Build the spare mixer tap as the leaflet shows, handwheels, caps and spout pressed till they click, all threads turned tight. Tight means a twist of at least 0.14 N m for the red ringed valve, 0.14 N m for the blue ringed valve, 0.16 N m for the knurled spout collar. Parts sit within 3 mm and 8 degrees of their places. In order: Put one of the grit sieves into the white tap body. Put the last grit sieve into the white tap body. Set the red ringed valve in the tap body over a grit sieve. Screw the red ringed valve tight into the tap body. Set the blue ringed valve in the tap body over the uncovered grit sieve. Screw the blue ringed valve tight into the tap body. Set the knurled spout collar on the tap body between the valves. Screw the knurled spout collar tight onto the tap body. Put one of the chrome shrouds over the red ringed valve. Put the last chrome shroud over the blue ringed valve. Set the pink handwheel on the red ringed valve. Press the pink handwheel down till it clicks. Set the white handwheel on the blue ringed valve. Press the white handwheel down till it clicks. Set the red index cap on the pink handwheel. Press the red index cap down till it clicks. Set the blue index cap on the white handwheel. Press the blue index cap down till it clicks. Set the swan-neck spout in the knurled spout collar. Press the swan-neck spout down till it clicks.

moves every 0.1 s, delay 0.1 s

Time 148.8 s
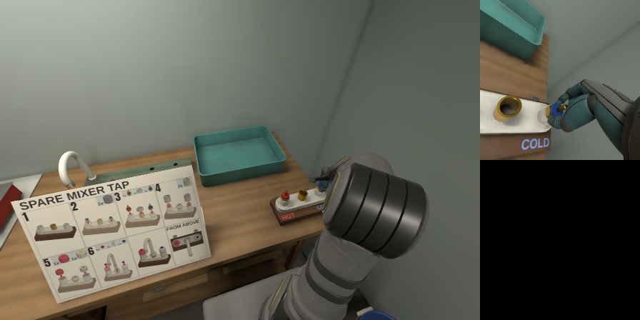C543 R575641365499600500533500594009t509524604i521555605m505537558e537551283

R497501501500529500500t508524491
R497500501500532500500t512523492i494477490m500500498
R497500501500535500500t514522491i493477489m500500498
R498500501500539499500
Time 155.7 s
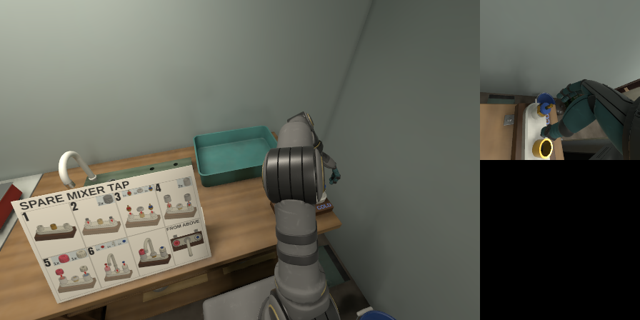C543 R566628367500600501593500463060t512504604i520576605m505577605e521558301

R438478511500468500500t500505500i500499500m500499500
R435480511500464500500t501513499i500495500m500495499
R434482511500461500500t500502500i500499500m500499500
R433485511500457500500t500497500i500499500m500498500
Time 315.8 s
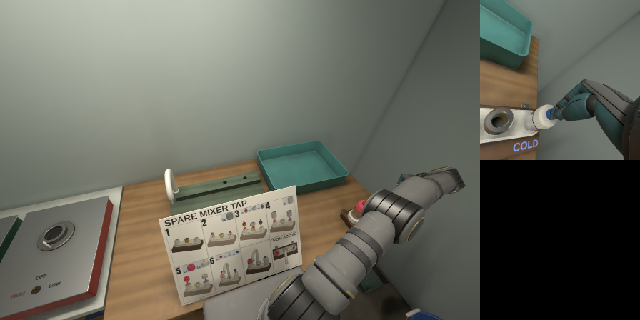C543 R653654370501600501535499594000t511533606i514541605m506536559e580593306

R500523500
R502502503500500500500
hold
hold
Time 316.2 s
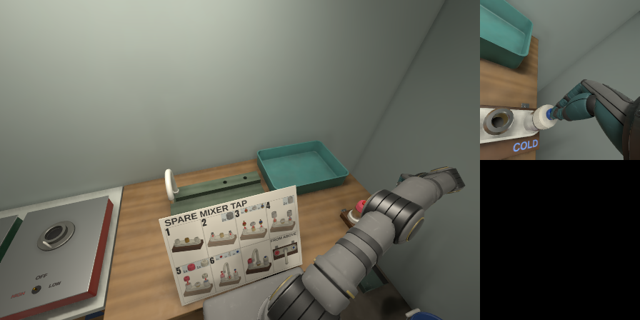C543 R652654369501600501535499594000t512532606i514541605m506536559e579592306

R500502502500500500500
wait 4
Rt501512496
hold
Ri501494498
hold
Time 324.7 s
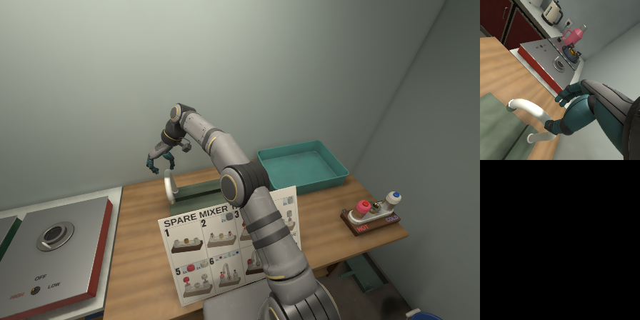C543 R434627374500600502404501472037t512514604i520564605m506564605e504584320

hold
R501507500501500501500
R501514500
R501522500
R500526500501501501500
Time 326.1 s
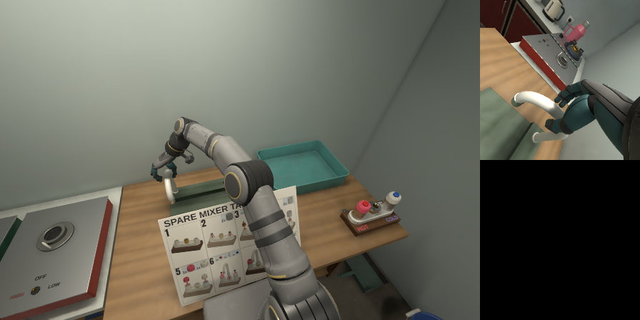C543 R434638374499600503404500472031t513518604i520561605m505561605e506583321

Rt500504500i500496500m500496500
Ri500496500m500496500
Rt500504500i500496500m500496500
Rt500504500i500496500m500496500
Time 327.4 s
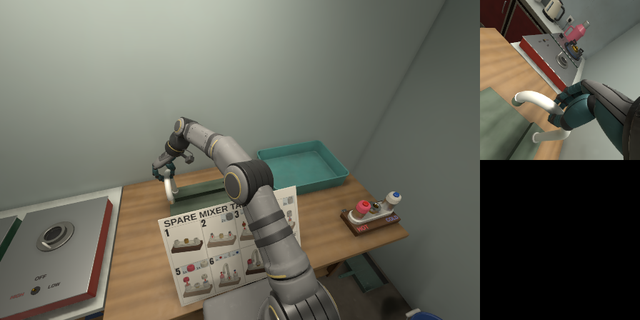C543 R434638374499600503404500472015t513526604i520554605m505554605e506583321

hold
R501493500
R501488500
R501481500
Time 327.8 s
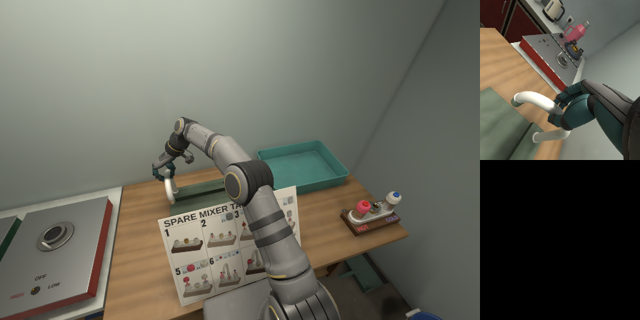C543 R434637374499600503404500472015t513526604i521553605m506554605e506583320

R501478500
R502473500
R504469500
R510464500
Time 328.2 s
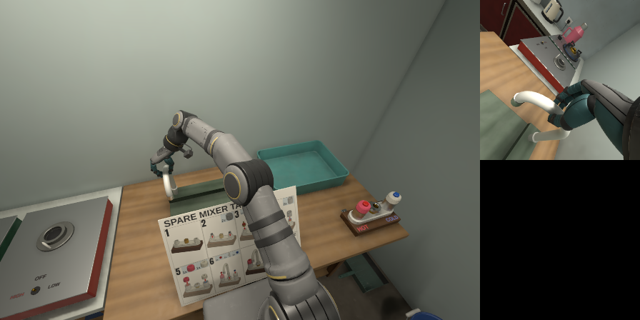C543 R434630374499600503404500472015t513526604i521553605m506554605e505581320

R518461500
R528460500
R537462501
R544467502
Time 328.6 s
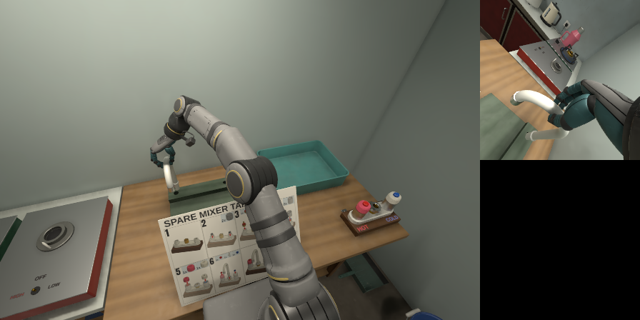C543 R440617374499600503404500472015t513526604i521553605m506554605e509576318

R549471504e521479492
R552476505
R554479505499499499500
R556483505
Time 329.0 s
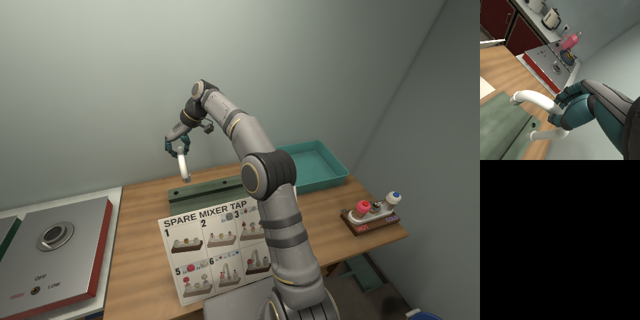C543 R456608375499600503404500472015t513526604i521553605m506554605e517569315

R557486505
R558489505
R557491504
R554493503
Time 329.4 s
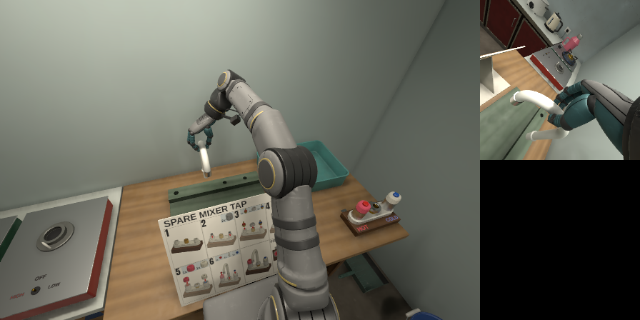C543 R475603377499600503404500472015t513526604i521553605m506554605e525566312

R549495502
R538497502
R526498501
R514499501499500500500
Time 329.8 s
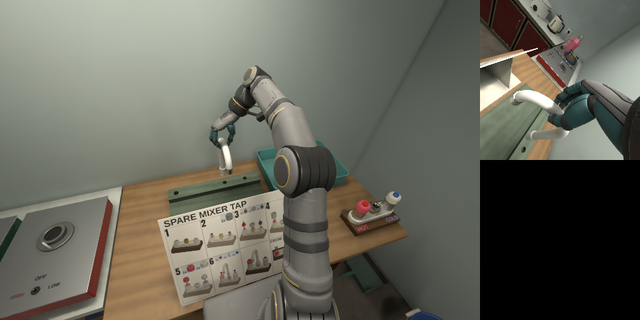C543 R491602378499600503404500472015t513526604i521553605m506554605e530564311

hold
hold
hold
hold
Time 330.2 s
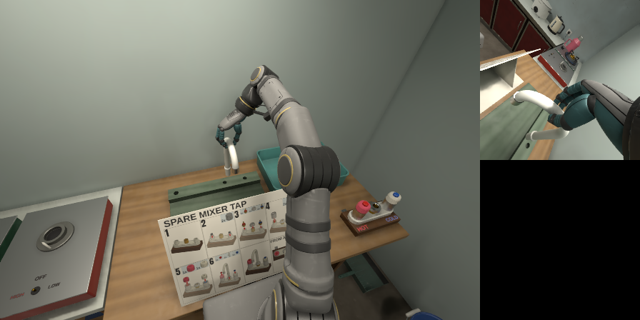C543 R493602378499600502404500472015t513526604i521553605m506554605e530565311

hold
hold
R500500499
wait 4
B499497500
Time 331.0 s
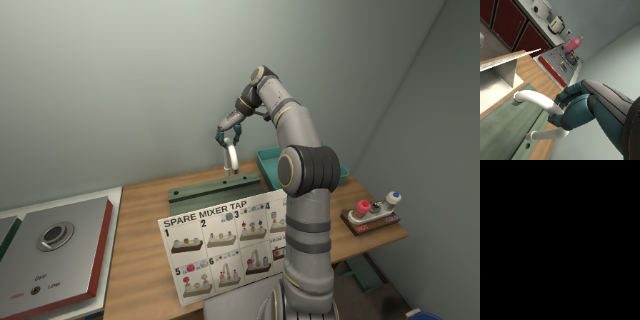C543 R493602377499600502404500472015t513526604i521553605m506554605e531564311

B497489500
B493478500
R503499501 B489466500
B486455500
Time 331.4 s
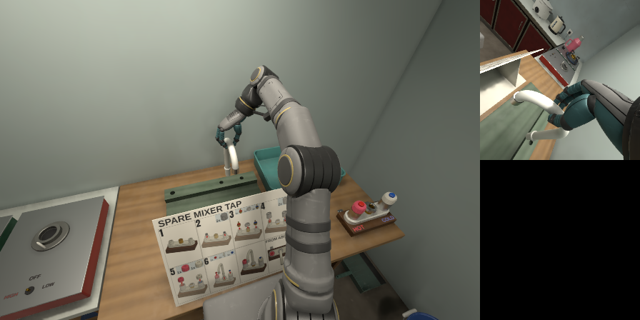C543 R493602378499600502404500472015t513526604i521553605m506554605e531564311

B484447500
B482441500
B481438500
B481437500
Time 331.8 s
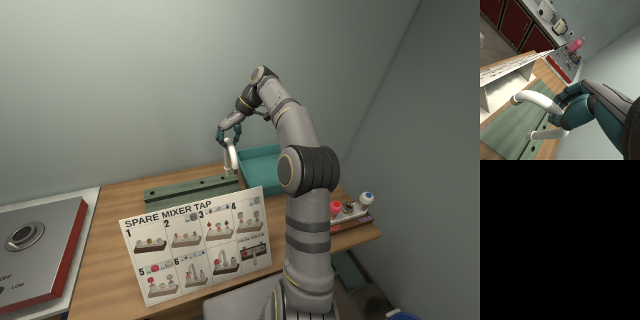C543 R493602378499600502404500472015t513526604i521553605m506554605e531564311

B482438499
B483442499
B485449500
B487458500
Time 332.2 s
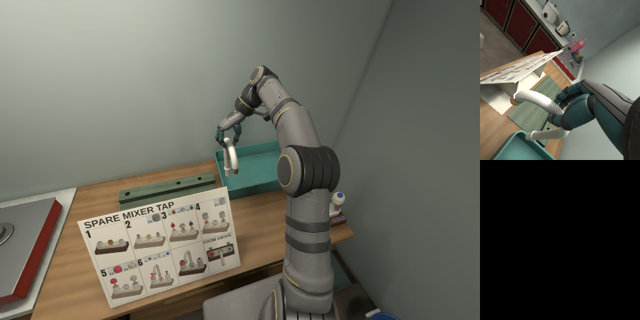C543 R492602378499600502404499472015t513526604i521553605m506554605e530564311

B490468500
B493479500
Rt503520493m499489495
hold
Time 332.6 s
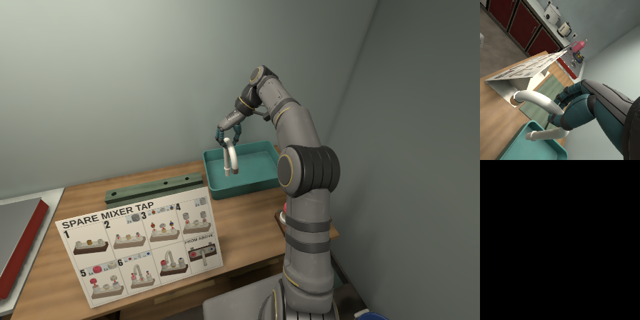C543 R492602378499600502404499472015t513526604i521553605m506554605e529565311

hold
hold
hold
R506500496
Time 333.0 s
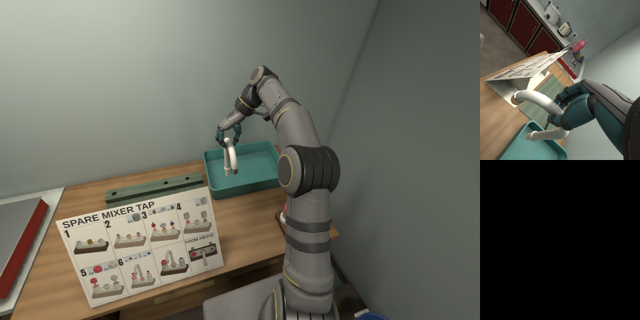C543 R492602378499600502404500472015t514525604i521553605m506553605e530564311

R512501491
R524502483
R536502479
R545503480
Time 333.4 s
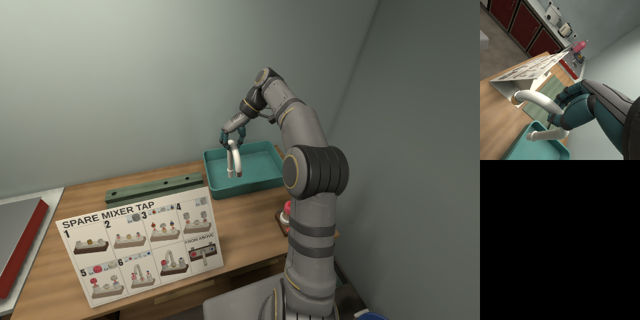C543 R499603373499600502404500472015t514525604i521553605m506553605e533560305

R551503484
R553504490
R555504493
R555504495
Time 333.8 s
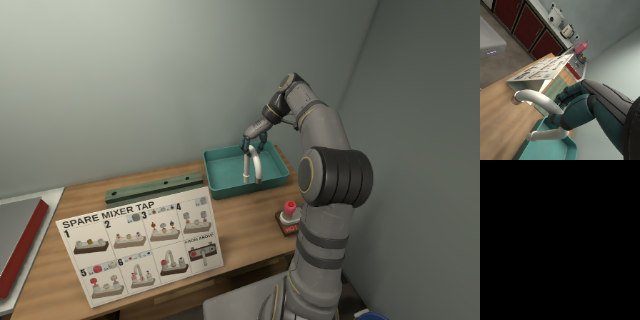C543 R516604369499600502404499472015t514525604i521553605m506553605e537558300

R555505495499500499500
R555505494
R554506492
R554506489499500500500
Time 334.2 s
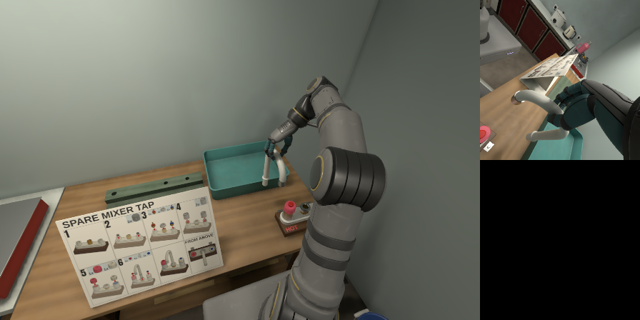C543 R537606366499600501404500472015t514525604i521553605m506553605e542558300

R552507486
R551507482
R550507479
R548508475
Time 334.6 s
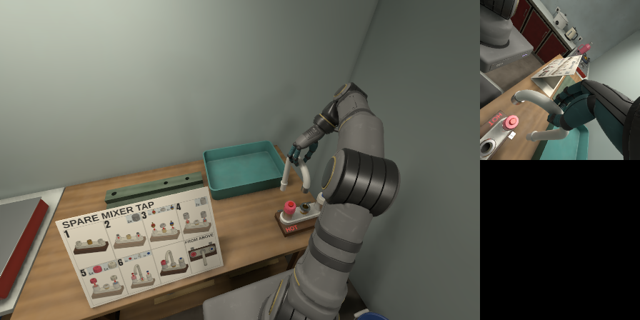C543 R552608361499600501404499472015t514525604i521553605m506553605e547559299

R546509473
R540511473
R534511474
R524511480
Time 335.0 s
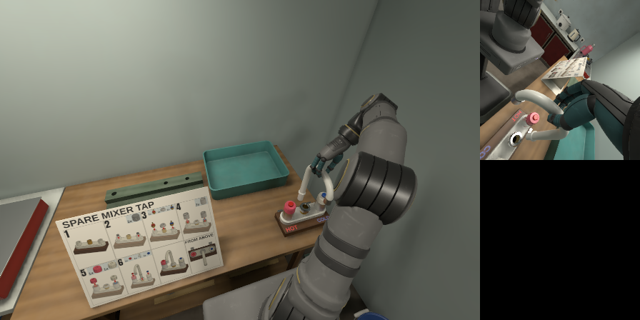C543 R567612351499600501404499472015t514525604i521553605m506553605e550559296

R515509486
R507506493
hold
hold
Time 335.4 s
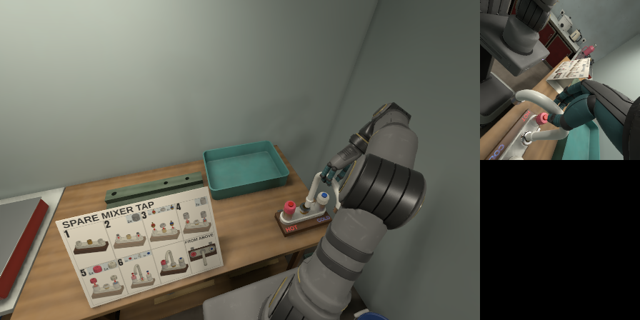C543 R570614348499600501404499472015t514525604i521553605m506553605e551558295

R500500501
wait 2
R499501500t501520492i498490497
R498503500502499500500
R498505501503498500500
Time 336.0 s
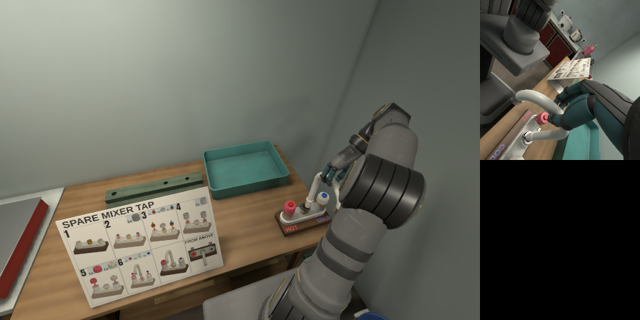C543 R570615348499600501404499472015t514525604i520553605m506553605e551558295

R499506501
R500506501
R500506501
R499506500
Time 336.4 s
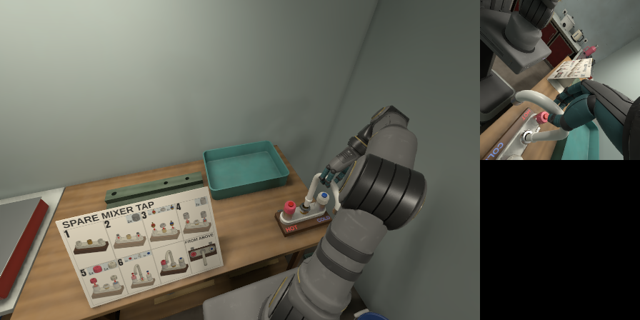C543 R570617349499600503405500470015t513526604i520553605m506553605e551558295

R499506500
R500506500
R500506501
R500507501
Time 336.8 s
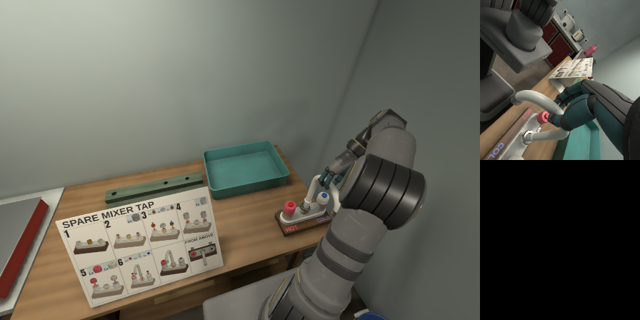C543 R570619349499600503405500470015t513525604i520553605m506553605e551558295

R500507501
R500507500
R500506500
R500506500
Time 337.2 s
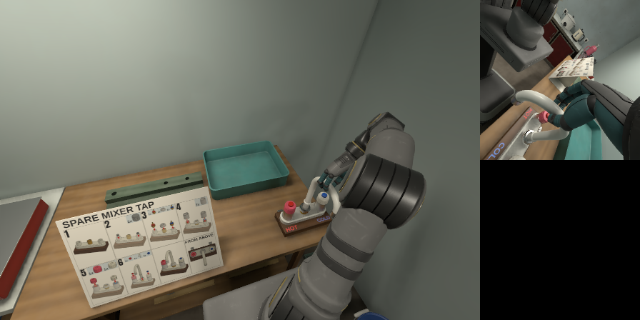C543 R570621349499600503405500470015t513525604i520553605m506553605e551559295

R500506500
R500506501
R500506501
R499507501
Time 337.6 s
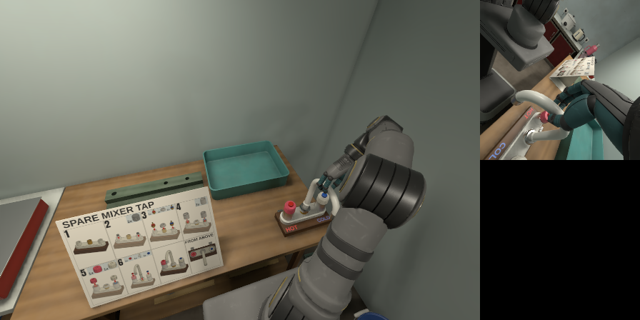C543 R570624349499600503405500470015t513525604i520553605m506553605e552559296

R499507500
R499506500
R500506500
R500506501
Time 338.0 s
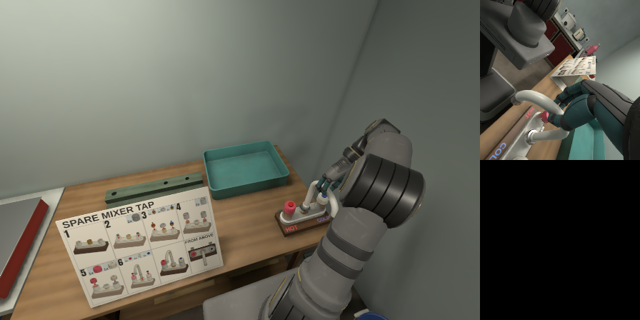C543 R570626349499600503405500470015t513525604i520553605m506553605e552559296

hold
hold
R500499501
hold
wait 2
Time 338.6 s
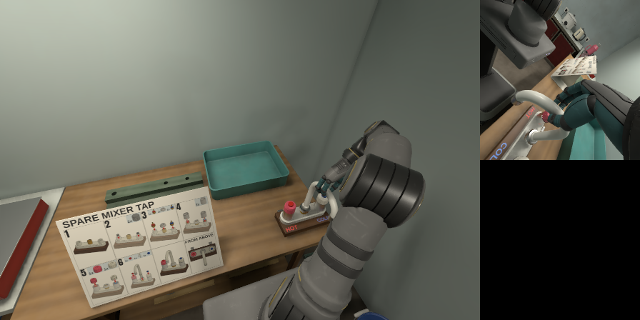C543 R570627349499600503405500470015t513525604i520553605m506553605e552559296

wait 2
Rt500511497i499494499m499494498
Rt500501500i500499500m500499500
Rt500499500i500501500m500501500
Rt500499500i500502500m500502500
Rt500499500i500502500m500502500
Rt500498500i500503500m500503500
Rt500492500i500508500m500508500
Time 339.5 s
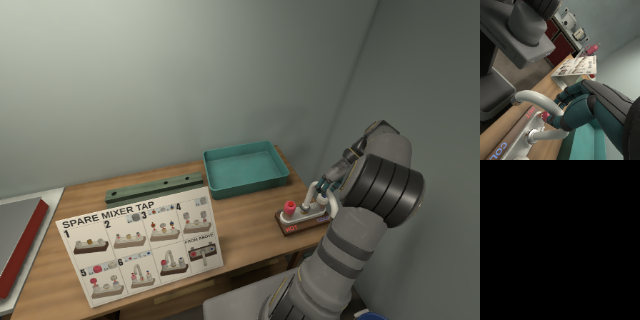C543 R570627349499600503405500470020t513523604i520556605m506556605e552559296

Rt500490500i500510500m500510500
hold
hold
hold
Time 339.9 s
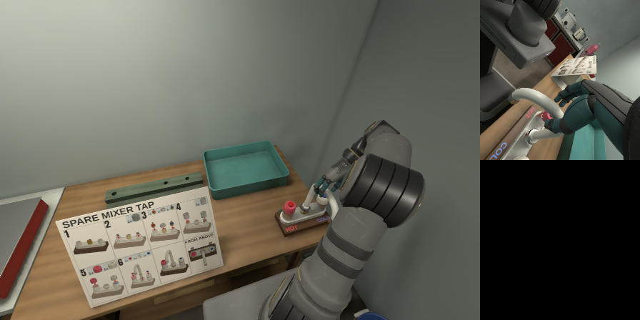C543 R570627349499600503405500470039t513514604i520565605m506565605e552559296

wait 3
R499503500
R499508499
R499516498499500499500
R499524496498500499500
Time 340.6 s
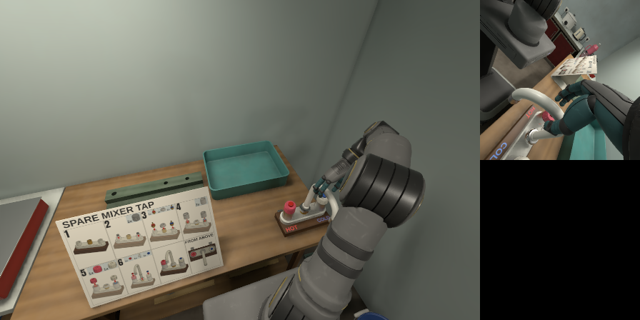C543 R570628348499600503404500470041t513513604i520566605m506566605e552559296

R498530496497501499500
R498530496
R498525498
R499517499
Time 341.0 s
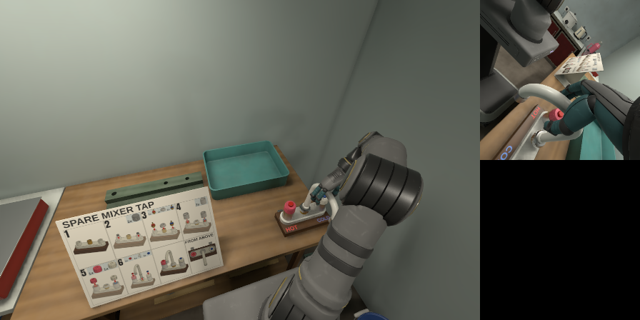C543 R569638347500600501404500471041t513513604i520566605m506566605e553561298

R500511500
hold
R500502500
hold
